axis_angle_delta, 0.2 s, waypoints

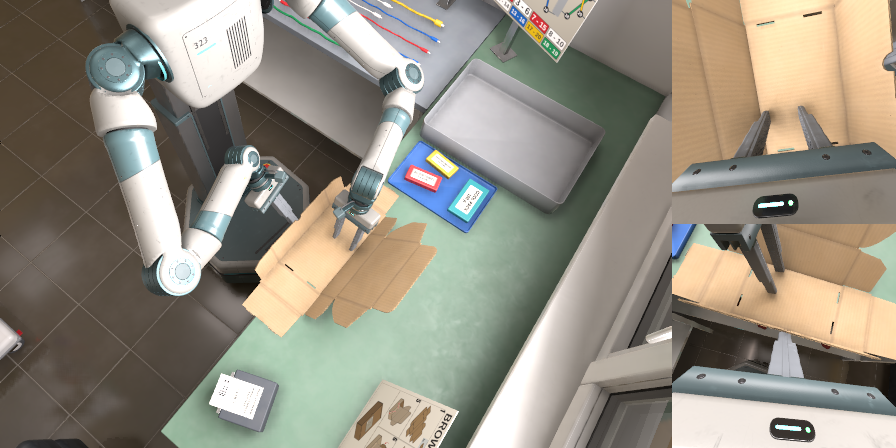R 408 -86 884, 50 13 -86, 23 -97 -1, 0. L 553 -13 838, 2 -27 -96, -100 -6 0, 52. Base. Camera 851 -450 2123, -25 32 -91, 74 67 4

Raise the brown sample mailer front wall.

right position: 3.9 0.0 0.7; rotation: 0.56 0.80 0.21 9.2
left position: -0.2 0.0 -1.1; rotation: -0.23 0.11 -0.97 0.5; gripper: 5.2
base: 0.0 0.0 0.0
